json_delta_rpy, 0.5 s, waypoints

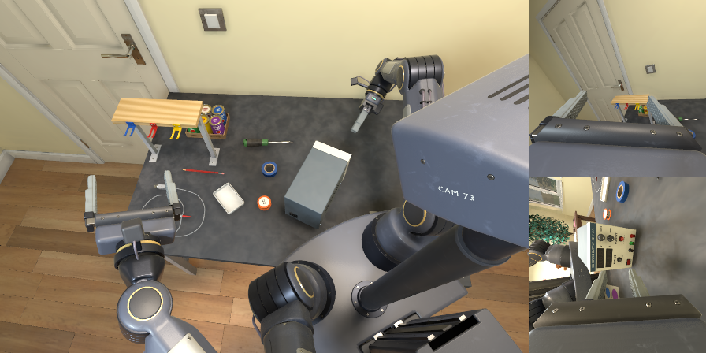R 460 -301 140, -40 77 -50, 42 -33 -84, 40. L 317 352 585, 99 -13 -7, -15 -90 -41, 110. Base. Camera -20 217 1036, 45 -15 -88, -44 -89 -8

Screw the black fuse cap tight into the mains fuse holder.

{"done": true}
